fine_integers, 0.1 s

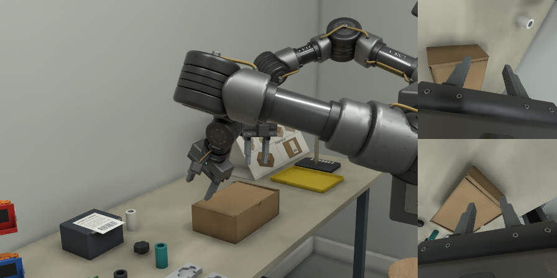R 601 -84 154, -3 13 -99, -56 -83 -9, 44. L 607 189 157, 52 -16 -84, 85 -5 53, 60. Base. Camera -123 1111 607, 58 -77 -27, -80 -60 -3
60125,-8364,15431,-28901,8758,1023,4374,60677,18926,15688,19375,17710,3939,5993,0,0,0

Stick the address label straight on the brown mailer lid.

60816,-8407,15852,-30638,4057,-222,4374,63467,24710,15684,18588,16404,4421,5994,-20,0,-3
